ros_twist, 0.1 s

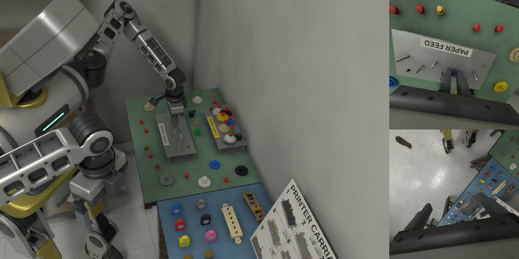R 379 -140 437, 0 0 -100, 0 100 0, 110. L 187 487 66, 0 0 -100, -67 74 0, 13. Base. Camera 733 -484 1129, -30 64 -70, 88 47 5

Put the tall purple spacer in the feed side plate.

right_twist: {linear: {x: 0.000, y: 0.000, z: 0.000}, angular: {x: 0.00, y: 0.00, z: 0.00}}
right_gripper: {position: 0.110}
left_twist: {linear: {x: 0.000, y: 0.001, z: -0.026}, angular: {x: 0.00, y: 0.00, z: 0.00}}
left_gripper: {position: 0.008}
cmd_vel: {linear: {x: 0.000, y: 0.000}, angular: {z: 0.00}}
